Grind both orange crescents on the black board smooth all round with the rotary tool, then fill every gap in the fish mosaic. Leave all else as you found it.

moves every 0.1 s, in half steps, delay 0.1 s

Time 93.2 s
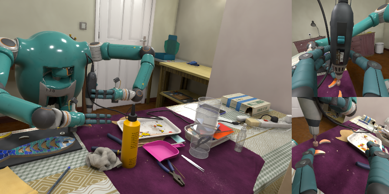C519 R456602449554533578583464457126t500425646i512574647m488574646e359576439 L444579475413489452451522584039t500528645i512471646m488472646e506539560

hold
hold
L498498501
hold
hold
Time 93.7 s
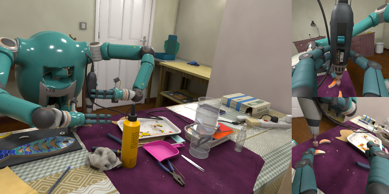C519 R456602449554533577583464457126t500425646i512574647m488574646e359576439 L444579475413489453451522585039t500528645i512471646m488472646e506539560

hold
hold
hold
hold
hold
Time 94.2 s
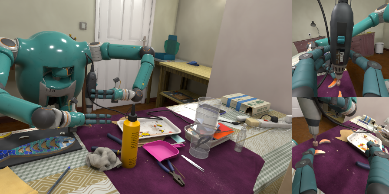C519 R456602449554533577583464457126t500425646i512574647m488574646e359576439 L444579475413489453451522585039t500528645i512471646m488472646e506539560

hold
hold
hold
hold
hold
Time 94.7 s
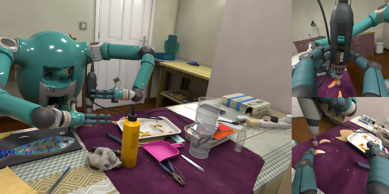C519 R456602449554533577583464457126t500425646i512574647m488574646e359576439 L444579475413489452451522585039t500528645i512471646m488472646e506539560

hold
hold
hold
hold
hold
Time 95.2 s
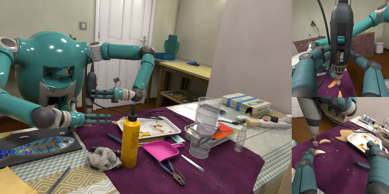C519 R456602449554533577583464457126t500425646i512574647m488574646e359576439 L444579475413489452451522585039t500528645i512471646m488472646e506539560

hold
hold
hold
R499502503
R500506506
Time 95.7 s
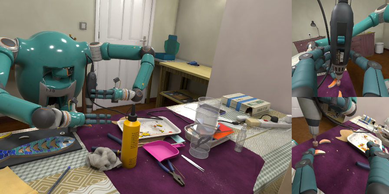C519 R456602449554533577583464457126t500425646i512574647m488574646e359576439 L444579475413489453451522585039t500528645i512471646m488472646e506539560

R501510508
R501514510
R500514506e500500500
R501516502
R501520496
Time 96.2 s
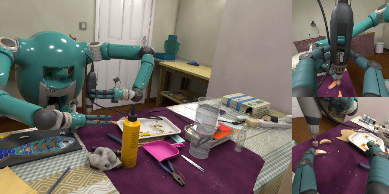C519 R456604451554532578583465457126t500426646i512574647m488574646e359577439 L444579475413489453451522585039t500528645i512471646m488472646e506539560

R501524496t500498499
R499526496
R499528496t500495498
Rt500494497
Rt500493497
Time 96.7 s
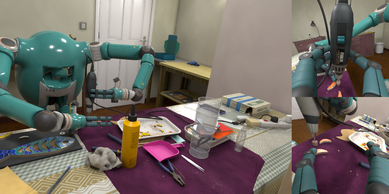C519 R456604451553532579584467456126t500429647i512574647m488574646e360577440 L444579475413489453451522585039t500528645i512471646m488472646e506539560

Rt500492497
Rt500491497
Rt500491496
Rt500491496
Rt500490496
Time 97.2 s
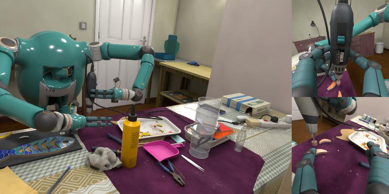C519 R457605451553532578584468456126t500428647i512574647m488574646e361577440 L444579475413489453451522585039t500528645i512471646m488472646e506539560

Rt500490496
Rt500489495
hold
hold
Rt500489495
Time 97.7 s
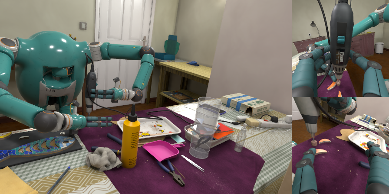C519 R457604451554531578584468456126t500427646i512574647m488574646e361577440 L444579475413489453451522585039t500528645i512471646m488472646e506539560

Rt500488494
L499498498
hold
hold
hold
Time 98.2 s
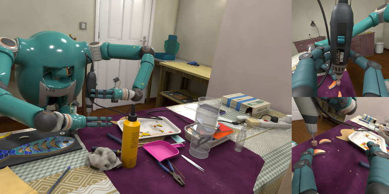C519 R456604451553532578584468456126t500422644i512574647m488574646e361576440 L444579475413489453451522585039t500528645i512471646m488472646e506539560

Rt500494497
Rt500495498
hold
Rt500496498
Rt500496498
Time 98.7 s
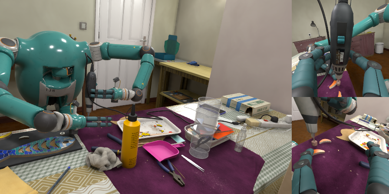C519 R456604451553532579584469456126t500422644i512574647m488574646e361576440 L444579475413489453451522585039t500528645i512471646m488472646e506539560

Rt500497499
hold
Rt500497499
Rt500498499
hold
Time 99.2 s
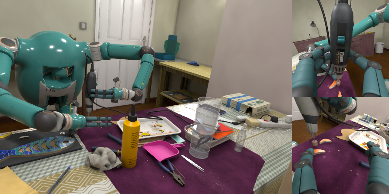C519 R456604451553532579584469456126t500423645i512574647m488574646e361576440 L444579475413489453451522585039t500528645i512471646m488472646e506539560

Rt500498499
Rt500499500
hold
hold
Rt500499500
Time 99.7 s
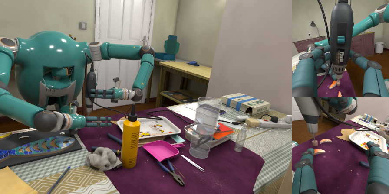C519 R456605451553532579584469456126t500423645i512574647m488574646e361576440 L444579475413489453451522585039t500528645i512471646m488472646e506539560

Rt500500499
hold
Rt500499499
hold
Rt500496499
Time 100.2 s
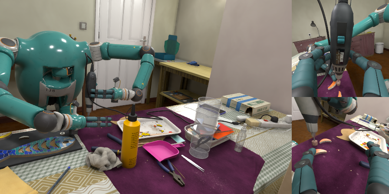C519 R456605450553532579584468456126t500427646i512574647m488574646e361576440 L444579475413489453451522585039t500528645i512471646m488472646e506539560

Rt500495498
hold
Rt500494498
Rt500494498
Rt500494498
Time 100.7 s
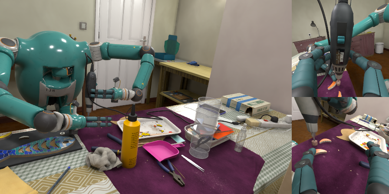C519 R456605450553532579584468456126t500427646i512574647m488574646e361576440 L444579475413489453451522585039t500528645i512471646m488472646e506539560

Rt500493497
hold
hold
Rt500493497
Rt500492497
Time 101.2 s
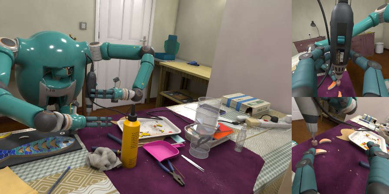C519 R456605450553532579584468456126t500426646i512574647m488574646e361576440 L444579475413489453451522585039t500528645i512471646m488472646e506539560

Rt500492496
hold
hold
Rt500492496
L508500497
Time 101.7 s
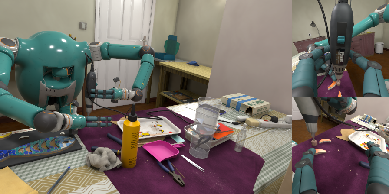C519 R456605450553532578584468456126t500426646i512574647m488574646e361576440 L444579475413489453451522585039t500528645i512471646m488472646e506539560

L516502497
Rt500491496 L525504498
L528506497
L530506496
L528506495
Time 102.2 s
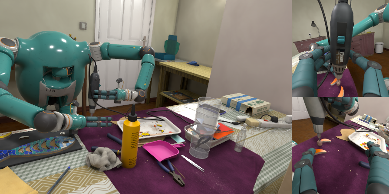C519 R457605450553532578584468456126t500426646i512574647m488574646e361576440 L449580475413489453451522585039t500528645i512471646m488472646e506539560

Rt500491496 L520504489e497500486
L509502482
L503498478
L503498478500498500500
Rt500491496 L501500478
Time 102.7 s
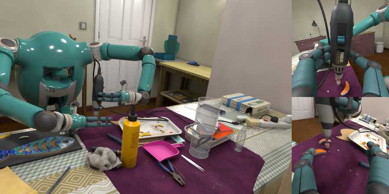C519 R457605450553532578584468456126t500425645i512574647m488574646e361577440 L453581472413489453451522585039t500528645i512471646m488472646e506540557

L502502480
L499500485
Rt500490496 L496500493
L495498497
L496498499
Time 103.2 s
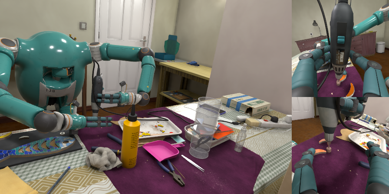C519 R457604450553532578584468456126t500425646i512574647m488574646e361577440 L453581468413489452451522584039t500528645i512471646m488472646e505541554

L497498499
L497500497
Rt500491495
hold
Rt500491494 L500498500
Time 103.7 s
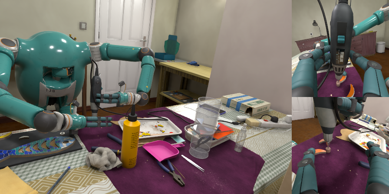C519 R457604450553532578584468456126t500425646i512574647m488574646e361577440 L452582468413489452451522584039t500528645i512471646m488472646e505541554

hold
Rt500490495
hold
hold
L500500500
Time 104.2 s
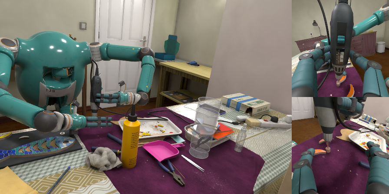C519 R457604450553532578584468456126t500424644i512574647m488574646e361577440 L452581468413489452451522584039t500528645i512471646m488472646e505541554

hold
Rt500495497
Rt500495498 L500498500
Rt500496498
Rt500496499
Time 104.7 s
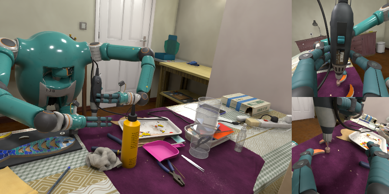C519 R456604451553532579584469456126t500422644i512574647m488574646e361577440 L452581468413489452451522584039t500528645i512471646m488472646e505541555

Rt500497499 L500500500
hold
Rt500497499 L501500502
Rt500498499
L500500500
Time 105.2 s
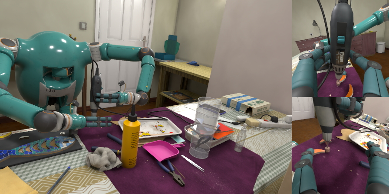C519 R456605450553532579584469456126t500423645i512574647m488574646e361577440 L451581469413489452451522584039t500528645i512471646m488472646e505541555

Rt500498499 L498500501
Rt500498499
Rt500499499 L498498501
hold
Rt500499500
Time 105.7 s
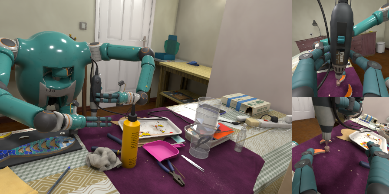C519 R456605451553532579584469456126t500423645i512574647m488574646e361577440 L451581469413489452451522584039t500528645i512471646m488472646e505541556

Rt500499500 L499500498
hold
Rt500499500 L498500501
Rt500500501
Rt500501500
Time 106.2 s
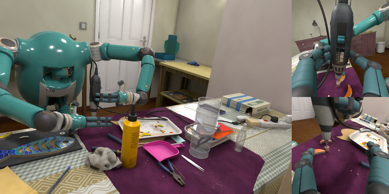C519 R456605451553532579584469456126t500424645i512574647m488574646e361577440 L450581469413489452451522584039t500528645i512471646m488472646e506541556

L499500498
hold
Rt500497499 L498500501
Rt500495498
hold
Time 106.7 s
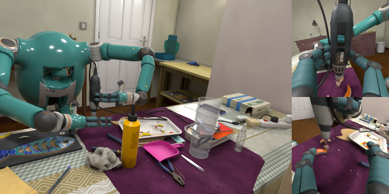C519 R456605450553532579584468456126t500428646i512574647m488574646e361577440 L450581470413489452451522584039t500528645i512471646m488472646e506540556

Rt500494498 L499498498
Rt500494497
Rt500493497 L500498500
L500500500
Rt500492497 L498500501
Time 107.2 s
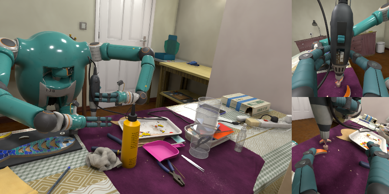C519 R456605450553532579584468456126t500428646i512574647m488574646e361577440 L450581470413489452451522584039t500528645i512471646m488472646e506540556

hold
Rt500492497
hold
Rt500491496
hold
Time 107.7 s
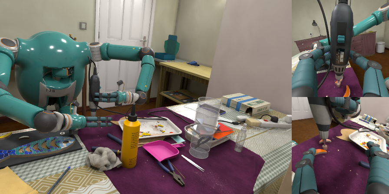C519 R456605450553532578584468456126t500427646i512574647m488574646e361577440 L449581470413489452451522584039t500528645i512471646m488472646e506540556

hold
Rt500491496 L501500497
L501500496
Rt500490495
hold
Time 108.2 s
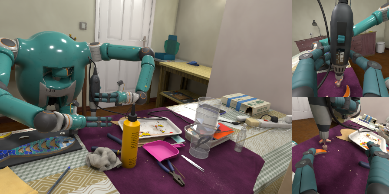C519 R457604450553532578584468456126t500426646i512574647m488574646e361577440 L450582470413489452451522584039t500528645i512471646m488472646e506541556

hold
hold
hold
Rt500490496
L498498501
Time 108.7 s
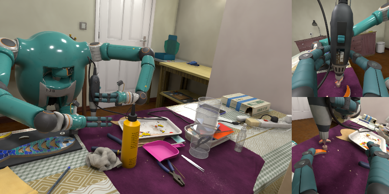C519 R457604450553532578584468456126t500426645i512574647m488574646e361577440 L450582470413489452451522584039t500528645i512471646m488472646e506541556

hold
Rt500490495
Rt500489495 L497500499
Rt500490495
hold
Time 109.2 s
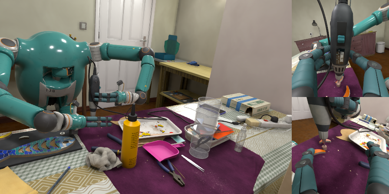C519 R456604450553532579584468456126t500423645i512574647m488574646e361577440 L449581470413489452451522584039t500528645i512471646m488472646e506540556

Rt500494496 L500498500
Rt500495497 L498498501
hold
Rt500496498 L499500498
L499500498
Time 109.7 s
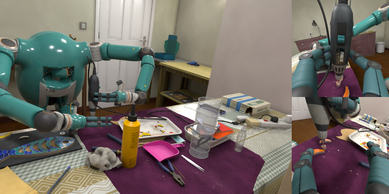C519 R456604450553532579584469456126t500422644i512574647m488574646e361577440 L449581471413489452451522584039t500528645i512471646m488472646e506540557

Rt500497498 L497500499
hold
Rt500497499
Rt500497499 L500500500
Rt500498500 L498500501
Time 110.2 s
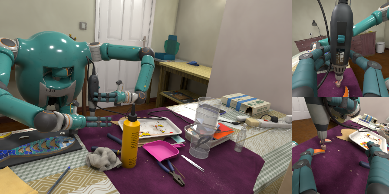C519 R456605451553532579584469456126t500423644i512574647m488574646e361577440 L448581471413489452451522584039t500528645i512471646m488472646e506540557

hold
hold
Rt500498499 L499500498
Rt500499499 L497500499
hold
